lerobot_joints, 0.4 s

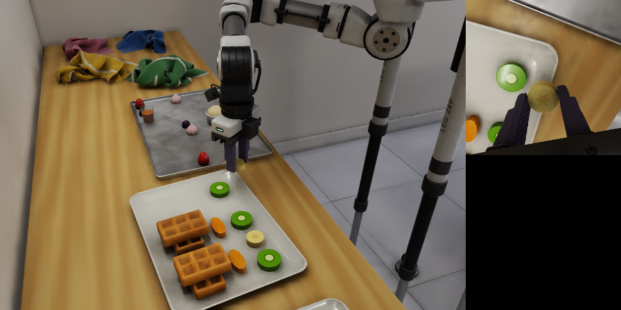R joints 32 99 -92 113 -82 85 128, 656 188 71, 0 0 -100, -74 -67 0, 34. Torso joints 635. Base. Camera 799 929 583, -15 -82 -55, -98 19 -2
{"j1.pos": 32.2, "j2.pos": 99.1, "j3.pos": -91.7, "j4.pos": 112.8, "j5.pos": -82.3, "j6.pos": 85.0, "j7.pos": 128.2, "grip.pos": 31, "t1.pos": 634.9, "forward.pos": 0.0, "left.pos": 0.0, "turn_left.pos": 0.0}

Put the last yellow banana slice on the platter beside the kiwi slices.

{"j1.pos": 21.0, "j2.pos": 96.4, "j3.pos": -94.9, "j4.pos": 102.0, "j5.pos": -85.1, "j6.pos": 83.9, "j7.pos": 121.7, "grip.pos": 30, "t1.pos": 635.4, "forward.pos": -0.1, "left.pos": 0.0, "turn_left.pos": 0.0}
